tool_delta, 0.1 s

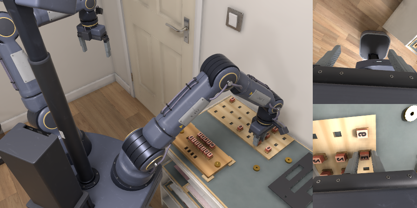R 379 945 757, 0 100 0, -81 0 -59, 29. L -293 652 1040, 0 100 0, 91 0 -41, 110. Base. Camera 984, -4 68 73, 100 5 0

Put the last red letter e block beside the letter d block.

R500500500500500500471 L500500500 B500500500
